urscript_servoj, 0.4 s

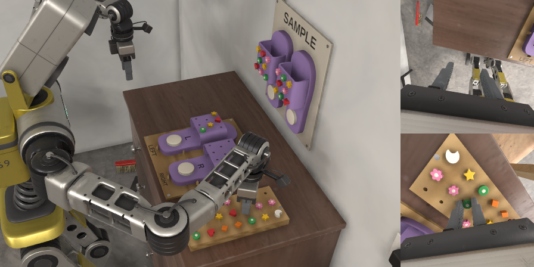R joints 85 53 -81 85 87 -95 65, 496 -317 17, -1 0 -100, -55 -84 1, 18. L joints 138 63 -117 123 -64 93 -128, 333 252 140, 0 0 -100, -6 -100 0, 56. Torso joints 436. Base. Camera 100 -985 920, 28 71 -65, 93 -37 0
servoj([1.4836, 0.9316, -1.4158, 1.4883, 1.5139, -1.6597, 1.1302]) # right
rq_move(214) # right
servoj([2.4128, 1.1023, -2.0454, 2.1518, -1.1118, 1.6259, -2.2264]) # left
rq_move(126) # left
set_torso([0.436])
set_base([0.000, 0.000, 0.0000])

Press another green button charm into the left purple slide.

servoj([1.5556, 0.8469, -1.3761, 1.4874, 1.5479, -1.7611, 1.2175]) # right
rq_move(255) # right
servoj([2.4124, 1.1024, -2.0456, 2.1510, -1.1120, 1.6260, -2.2274]) # left
set_base([0.000, 0.000, 0.0001])
